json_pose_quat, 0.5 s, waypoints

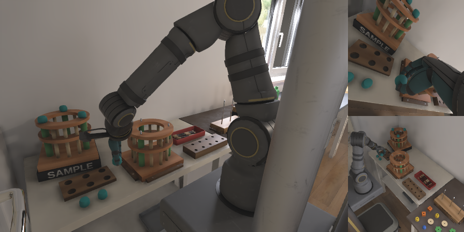R 370 206 118, -1 1 -100, 92 -38 -1, 21, tips 13 20 105, 21 54 106, 5 53 106. Base. Camera -122 392 442, 73 -60 -34, -62 -78 3
{"arm": {"position": [0.370, 0.206, 0.118], "rotation": [0.004, -0.831, -0.557, 0.001], "gripper": 0.021, "thumb": [0.013, 0.020, 0.105], "index": [0.021, 0.054, 0.106], "middle": [0.005, 0.053, 0.106]}, "base": [0.000, 0.000, 0.000]}

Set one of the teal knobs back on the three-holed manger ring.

{"arm": {"position": [0.369, 0.203, 0.163], "rotation": [-0.001, -0.567, -0.824, 0.003], "gripper": 0.006, "thumb": [0.014, 0.028, 0.103], "index": [0.020, 0.050, 0.105], "middle": [0.005, 0.049, 0.104]}}
